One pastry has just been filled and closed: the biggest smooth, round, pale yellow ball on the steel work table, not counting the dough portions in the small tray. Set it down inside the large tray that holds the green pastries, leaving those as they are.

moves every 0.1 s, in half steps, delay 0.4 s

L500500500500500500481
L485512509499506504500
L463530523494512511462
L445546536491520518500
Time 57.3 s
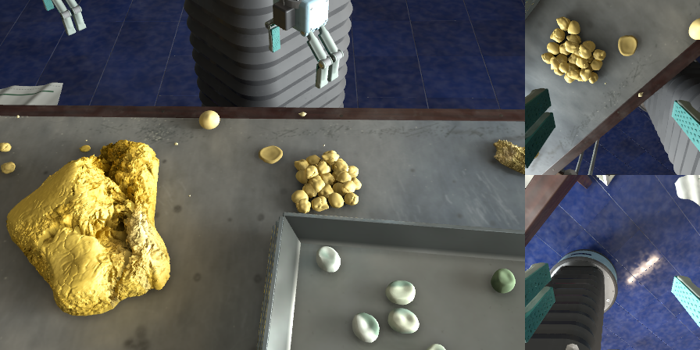C548 R381670527500600500434500575120e425627566 L515648447500600500434500575120e573584459

L434554542489524520468
L425558546488524522500
L423558548488524522500
L425558548488526522500
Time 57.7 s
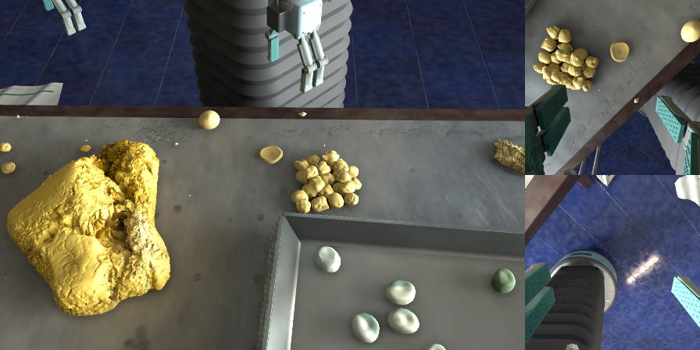C548 R381670527500600500434500575120e425627566 L510652450495600498439499579084e572595462

L427558548488526522500
L429558547488524522500
L429558547488524524500
L435552544490524522500
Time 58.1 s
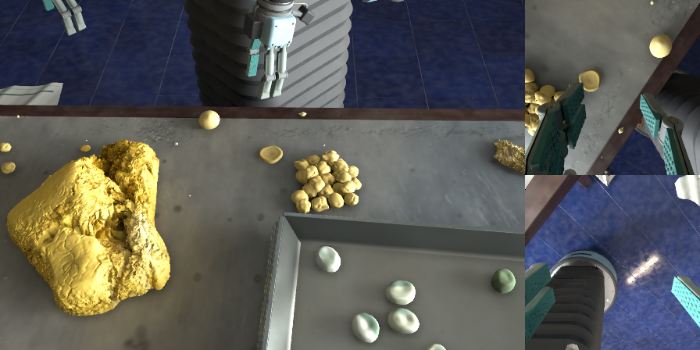C548 R381670527500600500434500575120e425627566 L495664459478597493455497589062e563623479

L444546538491522520500
L464530525492514514500
L484514513
hold
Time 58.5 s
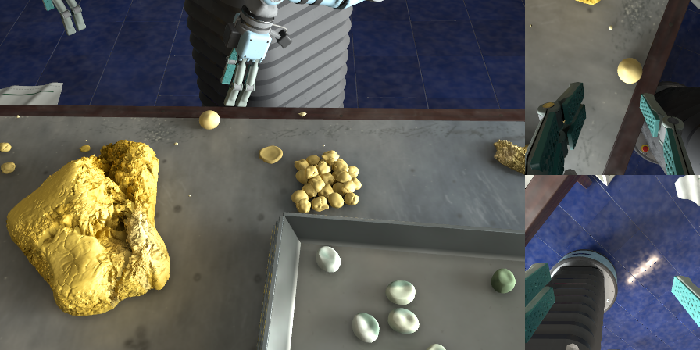C548 R381670527500600500434500575120e425627566 L481675467464593491470498595062e552638502

hold
L500504498
L489528498
L479550496502500502500
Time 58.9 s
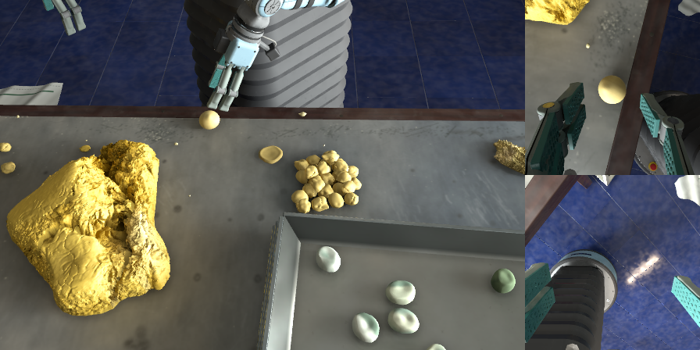C548 R381670527500600500434500575120e425627566 L473682473454588491481501598062e547641514

L477556496
L481550497500498500492
L487538496
L491528497
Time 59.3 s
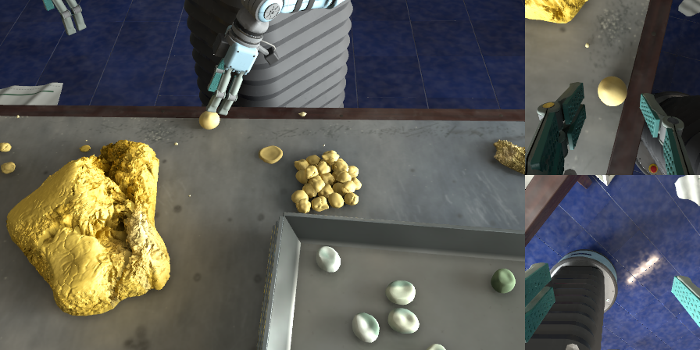C548 R381670527500600500434500575120e425627566 L472686473454588491481500598062e546641514

L496514501
hold
L500500500
L500500500500500500485
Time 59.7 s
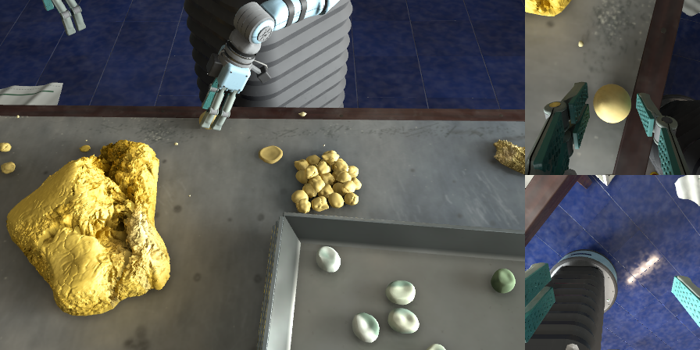C548 R381670527500600500434500575120e425627566 L468696472454588491480499598054e540642515

hold
hold
hold
L500500500500500500497
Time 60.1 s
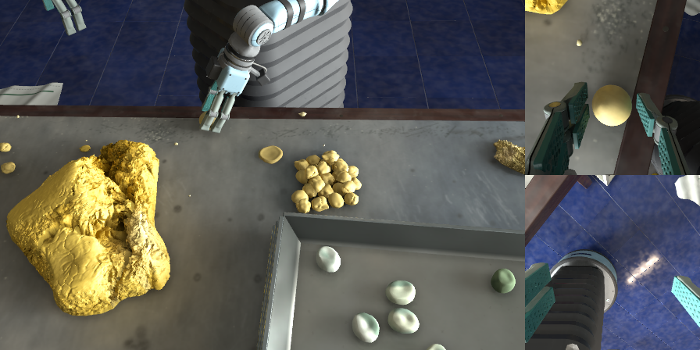C548 R381670527500600500434500575120e425627566 L467697472454588491480499598054e539642516

hold
hold
hold
L508476488500498500500
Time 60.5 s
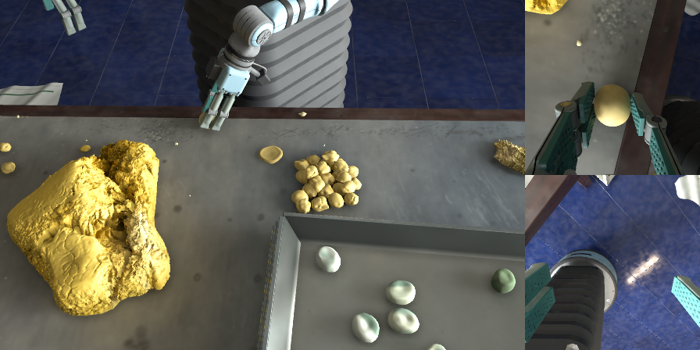C548 R381670527500600500434500575120e425627566 L467697472454588491480499598037e539642516

L520452474500494500500
L536444453498484500500
L549448434498472498500
L557456423498466498500
L562464416498464498500
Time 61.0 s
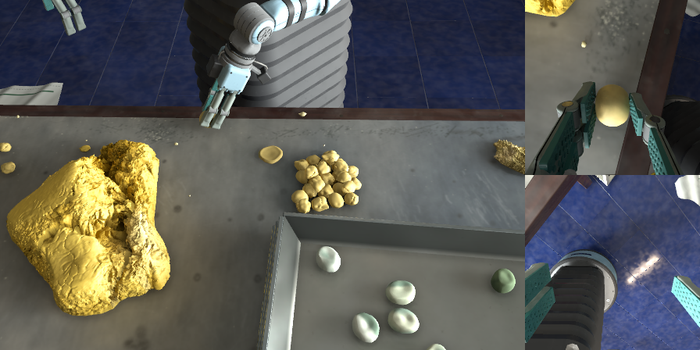C548 R381670527500600500434500575120e425627566 L468694470454588491479499598037e540642515

L564470413496464499500
L565472411495464497500
L566478413495464497500
L565480411495464497500
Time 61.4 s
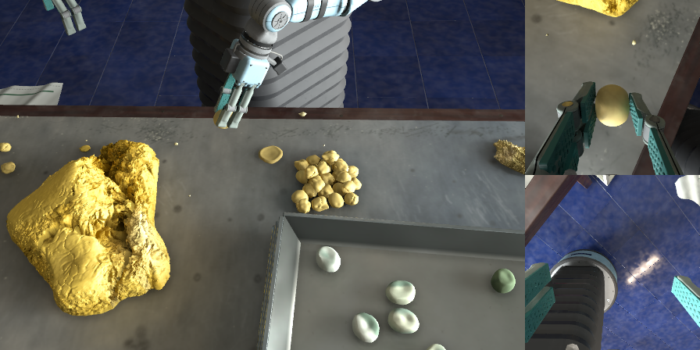C548 R381670527500600500434500575120e425627566 L479684456457588481460501592036e551638503

L567484411495464497500
L567484411495464497500
L567488411495464497500
L567488411495464497500
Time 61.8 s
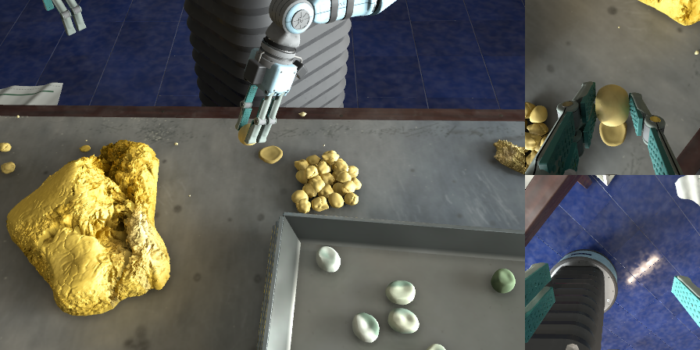C548 R381670527500600500434500575120e425627566 L493679438465589469438503578036e563628488

L568492413495464497500
L568494413493464497500
L568496413493464497500
L568498413495464497500
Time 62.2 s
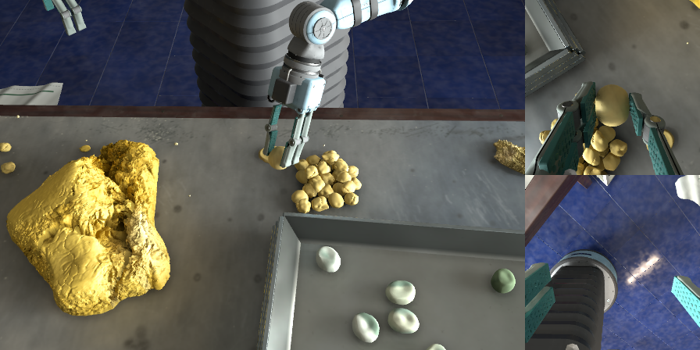C548 R381670527500600500434500575120e425627566 L507676420476588460420505560036e569617477

L567502411495464497500
L567506411493464497500
L563512418493468495500
L560518424495472495500
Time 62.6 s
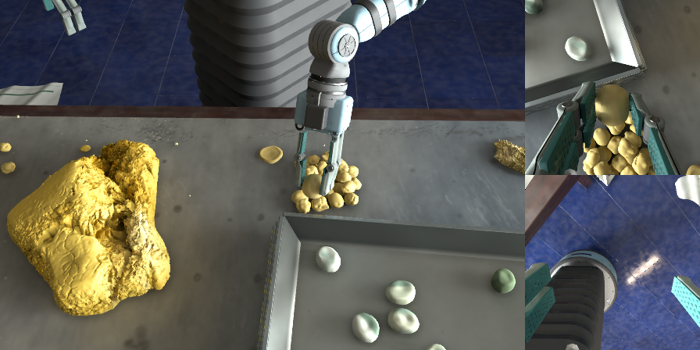C548 R381670527500600500434500575120e425627566 L521675401488588453408507538036e569611471

L550526438495482497500
L540532450
L527536467
L515538481
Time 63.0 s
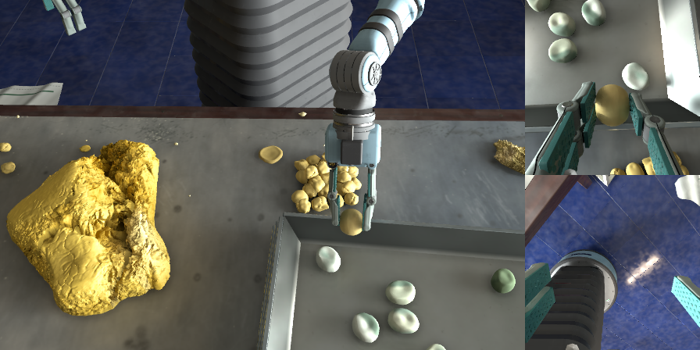C548 R381670527500600500434500575120e425627566 L535677383500587451402509515036e560613466

L505534491
L500524498
L498512502
L498506502
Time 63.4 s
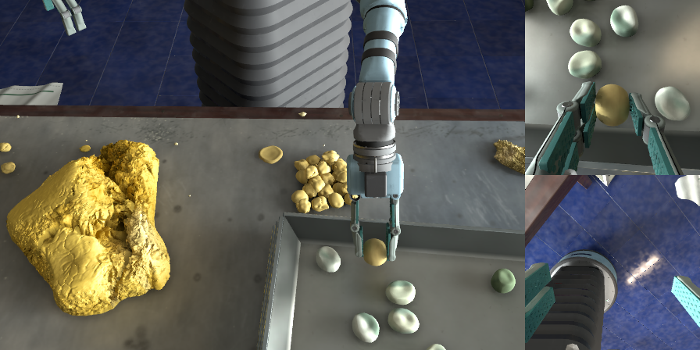C548 R381670527500600500434500575120e425627566 L542684374503587450401509510036e547613459

hold
hold
L500500500500500500515
hold
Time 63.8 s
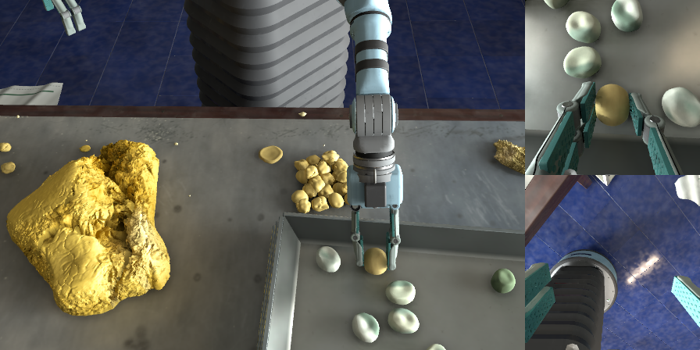C548 R381670527500600500434500575120e425627566 L542688373504586449401510510036e539611456

hold
hold
L500496500
L500484502
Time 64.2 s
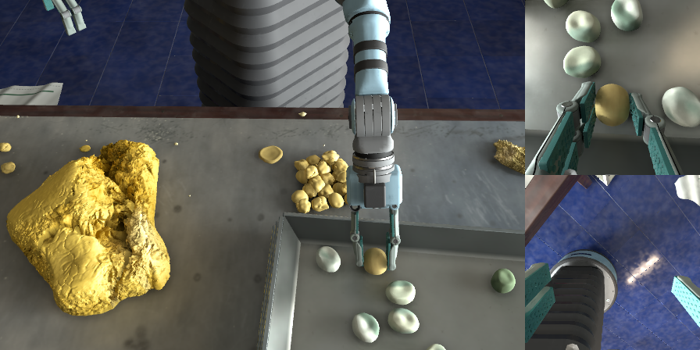C548 R381670527500600500434500575120e425627566 L542689373504586449401510510041e538610456

L501468504500500500534
L500452512
L500440520500500500540
L499432531500502502540
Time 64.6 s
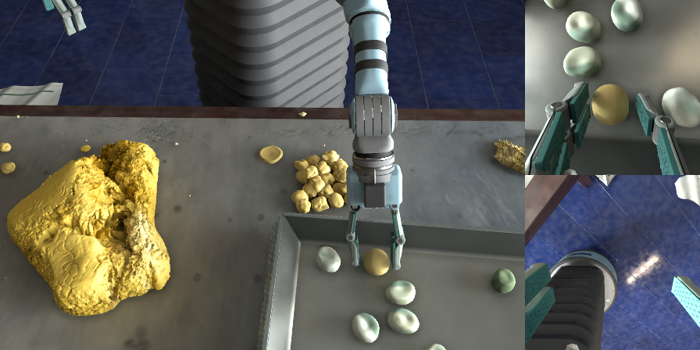C548 R381670527500600500434500575120e425627566 L542688373504586449401510509052e538611456

L498430537502502502540
L496434545502502502523
L494440548
L496466533
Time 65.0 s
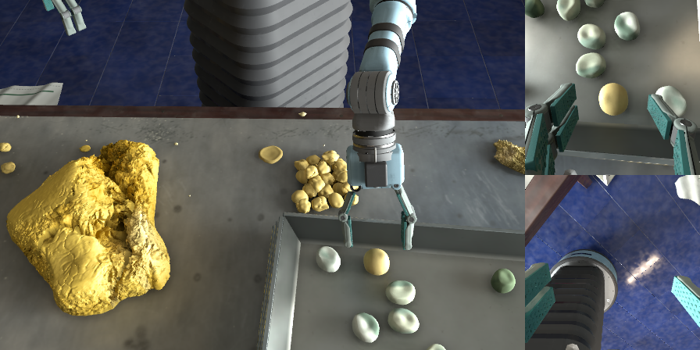C548 R381670527500600500434500575120e425627566 L542677376505586449401511509087e552613461

hold
hold
hold
L500500500502500500500
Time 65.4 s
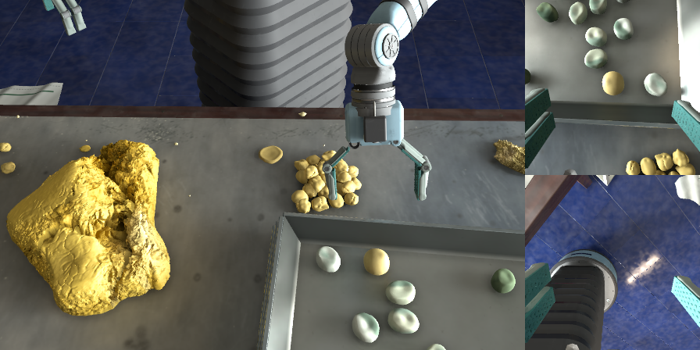C548 R381670527500600500434500575120e425627566 L541664385505585448401511509120e570601464

L500498502
hold
hold
hold
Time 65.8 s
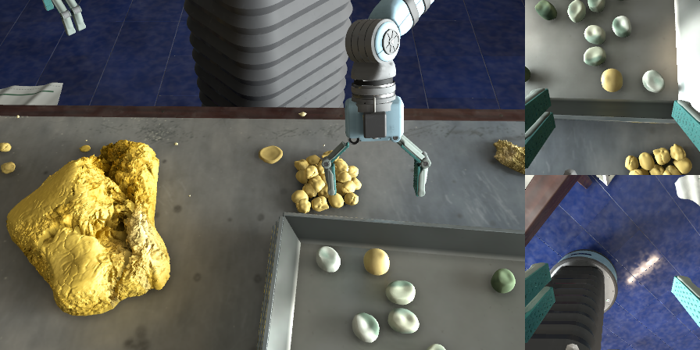C548 R381670527500600500434500575120e425627566 L541664386504586449401510510120e571599464

hold
hold
hold
hold
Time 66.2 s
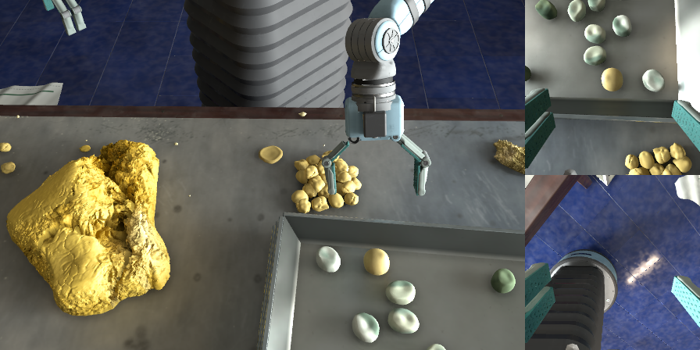C548 R381670527500600500434500575120e425627566 L541664386504586449401511510120e571599463

hold
hold
hold
hold
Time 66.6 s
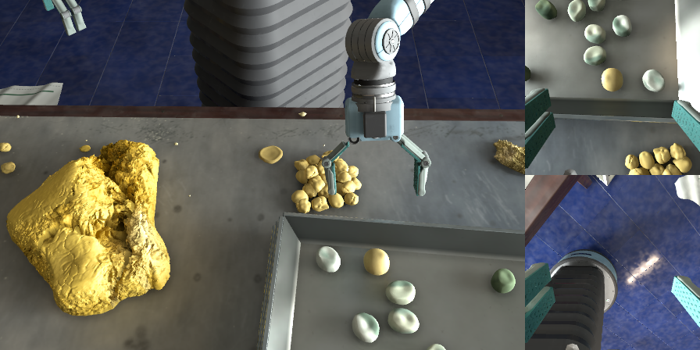C548 R381670527500600500434500575120e425627566 L541664386504586449401511510120e571599463

hold
hold
hold
hold
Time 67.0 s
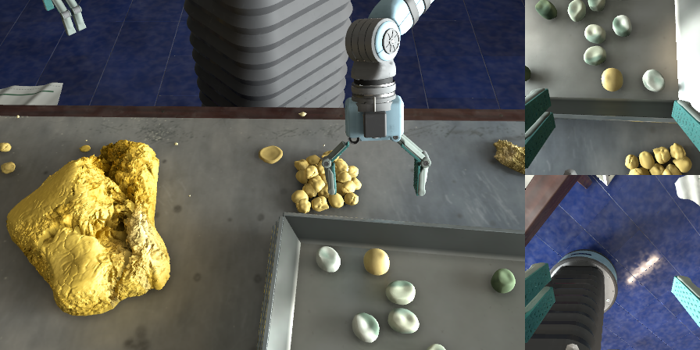C548 R381670527500600500434500575120e425627566 L541664386504586449401511510120e571599463

done
